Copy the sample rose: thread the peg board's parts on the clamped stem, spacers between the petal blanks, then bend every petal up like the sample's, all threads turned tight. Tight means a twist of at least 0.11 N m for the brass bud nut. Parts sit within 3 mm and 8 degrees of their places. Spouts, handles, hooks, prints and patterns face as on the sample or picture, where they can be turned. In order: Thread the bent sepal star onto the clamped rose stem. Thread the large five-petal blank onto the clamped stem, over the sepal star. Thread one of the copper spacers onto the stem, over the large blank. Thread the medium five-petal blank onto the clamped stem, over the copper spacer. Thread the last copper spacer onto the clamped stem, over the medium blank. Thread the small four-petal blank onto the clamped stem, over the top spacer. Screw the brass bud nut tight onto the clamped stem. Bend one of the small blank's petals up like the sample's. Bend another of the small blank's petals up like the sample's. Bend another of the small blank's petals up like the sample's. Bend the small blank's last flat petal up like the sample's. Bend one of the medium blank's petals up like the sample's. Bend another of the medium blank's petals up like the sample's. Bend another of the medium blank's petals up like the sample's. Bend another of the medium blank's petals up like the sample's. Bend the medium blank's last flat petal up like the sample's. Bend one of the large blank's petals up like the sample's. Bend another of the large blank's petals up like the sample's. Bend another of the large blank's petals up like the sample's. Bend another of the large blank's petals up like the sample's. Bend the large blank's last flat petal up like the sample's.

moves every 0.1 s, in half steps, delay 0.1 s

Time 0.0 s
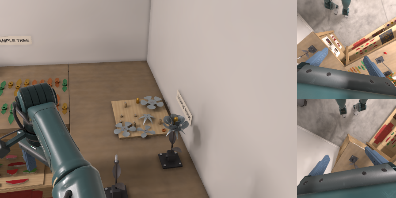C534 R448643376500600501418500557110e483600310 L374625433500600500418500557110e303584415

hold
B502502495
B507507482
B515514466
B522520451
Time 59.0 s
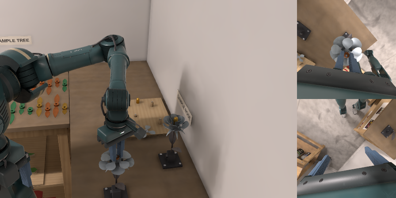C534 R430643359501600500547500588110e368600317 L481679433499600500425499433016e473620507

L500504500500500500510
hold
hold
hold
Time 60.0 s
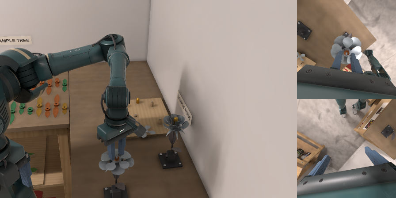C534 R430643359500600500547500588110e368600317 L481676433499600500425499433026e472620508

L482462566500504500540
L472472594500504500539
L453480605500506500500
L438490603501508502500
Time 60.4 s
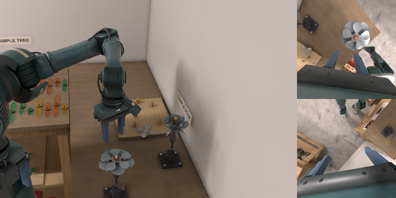C534 R430643359500600500547500588110e368600317 L476668449500600499424500435052e466620521

L423504586501508502500
L420520571501506502500
L454540570501506502500
L500554575501508502500
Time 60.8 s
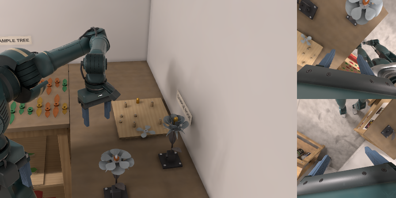C534 R430643359501600500547500588110e368600317 L461670467500600500420500440068e453627539

L538564580501508502500
L560568580501506502500
L568570582500506500500
L571572582502506499500e456522521
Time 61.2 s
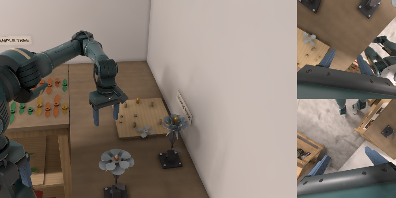C534 R430643359501600500547500588110e368600317 L469684485498600499417498444068e438636551

L569572583502506499500e469516514
L571568580502508499500e483510507
L567558570
L563548561501504497500
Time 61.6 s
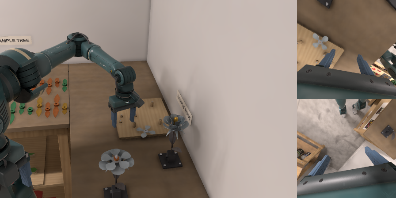C534 R430643359501600500547500588110e368600317 L484699502498600500414498448068e431640554

L562540552501504497500
L563534546500504500500
L563530542500504500500
L560526539
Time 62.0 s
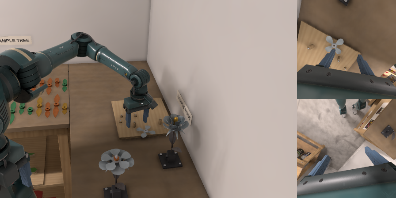C534 R430643359501600500547500588110e368600317 L498708513498600500413498451068e435639552

L546518529501502497500
L530512518
L516506509
hold
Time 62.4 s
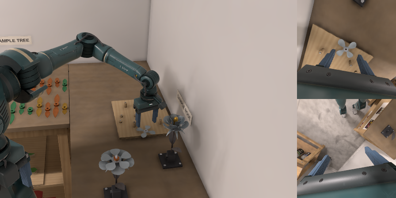C534 R430643359501600500547500588110e368600317 L507712519499600500412499452068e441637549

hold
hold
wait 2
L498510501
L497524499
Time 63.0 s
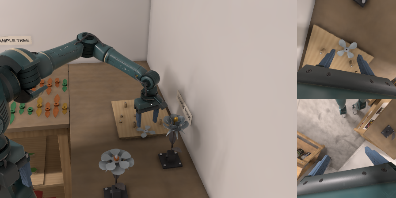C534 R430643359501600500547500588110e368600317 L507712519499600500412499452068e441637549

L499536498
L500544500
L498536501
L498522501500502500473
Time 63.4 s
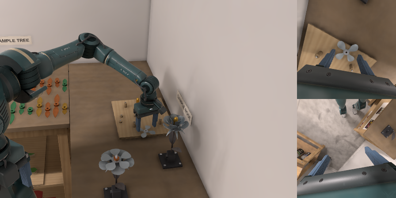C534 R430643359501600500547500588110e368600317 L507719519499600500412499452068e443637548

L500512500
hold
L500502500
hold
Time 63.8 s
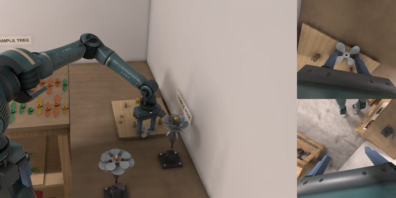C534 R430643359501600500547500588110e368600317 L507723519499600500412499453049e444638547

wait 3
L500500500500500500505
hold
hold
L500488500
L500474500
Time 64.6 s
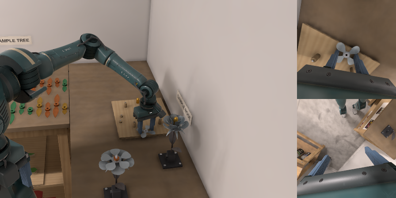C534 R430643359500600500547500588110e368600317 L506722519499600500412499453046e444638547

L499452498
L495434496500498500500
L481426484500494500500
L464426469501490502500
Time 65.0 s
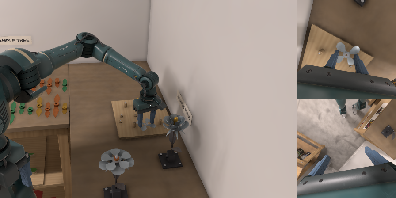C534 R430643359500600500547500588110e368600317 L506711518500600500413499452046e441637549

L446424457501486502500
L434422446498484501500e469510514
L429424442498482501500e475512510
L428424440499482503500e486508507
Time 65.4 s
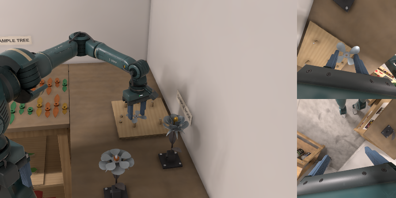C534 R430643359500600500547500588110e368600317 L493694508500600500418500443046e434638553

L428424440499482503500e497500502
L428424440499482503500e506496498
L427422439498482501500e516492491
L428422438498480501500e527486486
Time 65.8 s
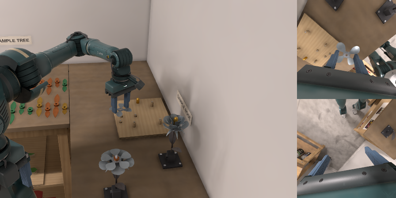C534 R430643359500600500547500588110e368600317 L478677496500600500427500432046e432639554

L441428429499480503500
L458438417499480503500
L493460405499480503500
L525484395498480501500
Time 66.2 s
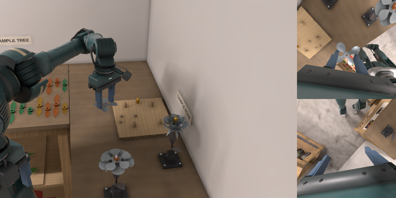C534 R430643359500600500547500588110e368600317 L467663480500600500438500422046e442633549

L540504400498482501500e574448425
L540514410500484500500
L531518418499488498500
L525522423497490499500
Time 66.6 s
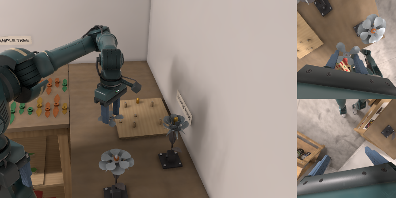C534 R430643359501600500547500588110e368600317 L475663460499600501449500414046e458623533

L520526426497490499500
L513528428500490500500
L510528430500492500500
L508526434499492498500
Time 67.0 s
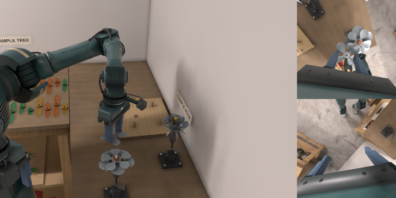C534 R430643359501600500547500588110e368600317 L478669443499600500455499411046e467620519

L505522451499494498500e517492457
L503514469
L501504484
hold
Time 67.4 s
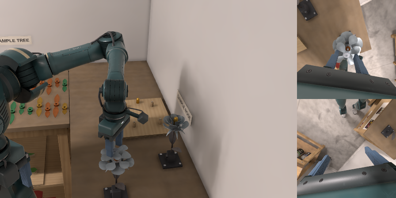C534 R430643359500600500547500588110e368600317 L479673434499600500458499409046e471618509

L500500500500498500500
hold
L501500502500500500500
hold
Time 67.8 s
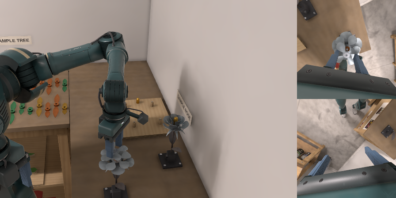C534 R430643359501600500547500588110e368600317 L479673434499600500459499409046e472618509

L500500500
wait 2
L503502498
L508506497497500499500
L509508496
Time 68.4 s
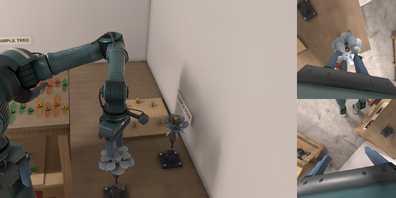C534 R430643359501600500547500588110e368600317 L480673433499600499459499409046e472618509

L507506495497498499500
L505508497
L502512499
L500514500
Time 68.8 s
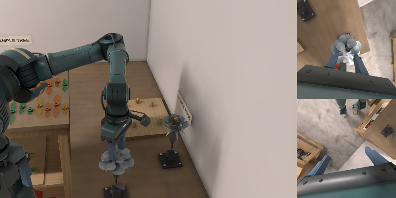C534 R430643359501600500547500588110e368600317 L481675433500600498459498409046e472619509

L500512500
hold
L500502500
hold
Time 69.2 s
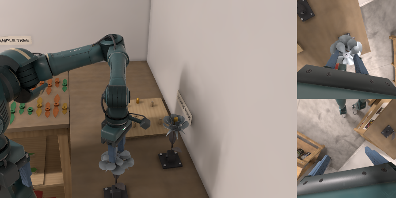C534 R430643359501600500547500588110e368600317 L481677433500600498459498409046e472620509

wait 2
L500504500
L500508500
L500510500
L500510500
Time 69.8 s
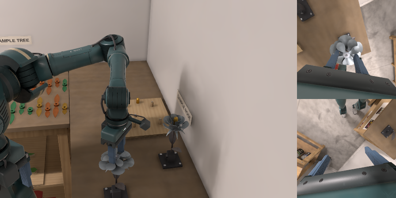C534 R430643359501600500547500588110e368600317 L481678433500600498459498409046e472621509

hold
L500502500500500500517
hold
hold
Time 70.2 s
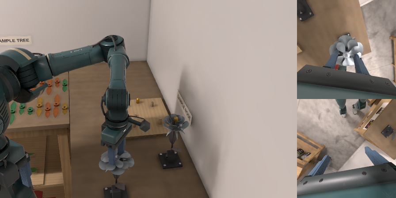C534 R430643359501600500547500588110e368600317 L481680433500600498459498409053e472621509

hold
hold
hold
L500486500
L499472503
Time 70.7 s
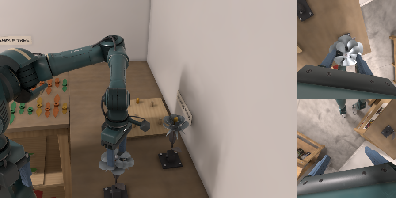C534 R430643359501600500547500588110e368600317 L481679433500600498459498409063e472621509

L501466516500496500500
L504468534500490500500
L506482566500482500500
L510494595500474500469
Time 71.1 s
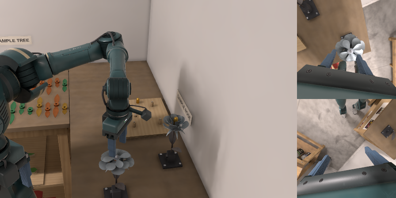C534 R430643359501600500547500588110e368600317 L482672438500600497464498407063e471620512

L511504616501468502500
L513510622501466502500
L513518622501464502500
L510524621501464502500
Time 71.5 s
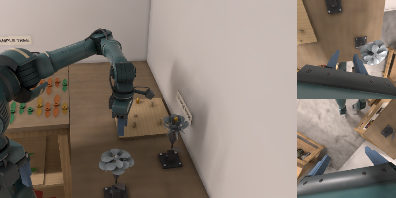C534 R430643359501600500547500588110e368600317 L484674463500600497488497401039e460625532

L512532620500466500500
L512536620502464499500
L512538620503464501500
L512538620501464502500e425534539
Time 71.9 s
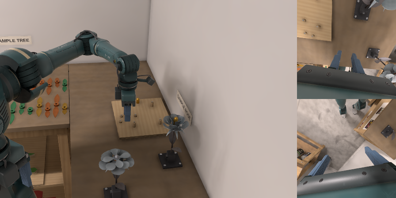C534 R430643359501600500547500588110e368600317 L487681490501600498516498401032e443634548

L511538619501466502500e432532532
L511536619501466502500e439528525
L512536620502464499500e445524518
L513538617502464499500e451522514
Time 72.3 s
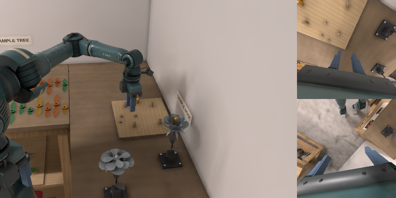C534 R430643359501600500547500588110e368600317 L489689516500600498541498409032e427641556

L513538617502466499500
L511538619501466502500
L511536619501464502500
L511536616502466499500e494504502
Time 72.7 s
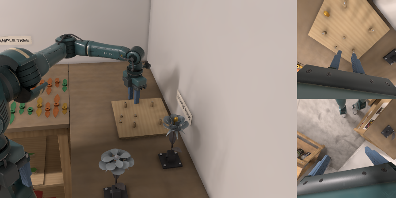C534 R430643359501600500547500588110e368600317 L492697542500600498564499423032e419644558

L511538609502470499500e502506499
L512538596502474499500e512504497
L511538580502480499500
L510540564502486499500
